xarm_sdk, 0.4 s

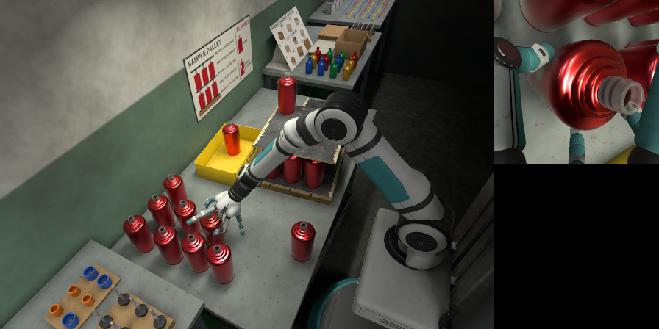R 689 79 122, 47 40 -79, 64 -77 -1, 77, tips 0 -49 147, 111 -36 131, 28 39 146, -25 35 147, -111 -36 130. Base. Camera 209 583 1040, 38 -62 -69, -89 -46 -8
arm.set_servo_cartesian([689.2, 79.2, 122.0, -179.6, -37.9, 39.8])
arm.set_gripper_position(414)
arm.move_thumb(0.0, -48.6, 146.8)
arm.move_index(110.9, -36.0, 130.8)
arm.move_middle(28.3, 39.2, 146.5)
arm.move_ring(-24.5, 34.7, 146.7)
arm.move_little(-111.4, -36.2, 130.2)
base.move(0.0, 0.0, 0.0)

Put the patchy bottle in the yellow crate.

arm.set_servo_cartesian([688.6, 79.0, 141.5, -179.8, -37.8, 39.7])
arm.set_gripper_position(326)
arm.move_thumb(0.0, -14.1, 132.3)
arm.move_index(101.4, -32.9, 138.7)
arm.move_middle(9.3, 13.3, 135.5)
arm.move_ring(-4.2, 5.3, 131.7)
arm.move_little(-101.5, -32.8, 137.8)
base.move(-0.2, -0.2, 0.0)
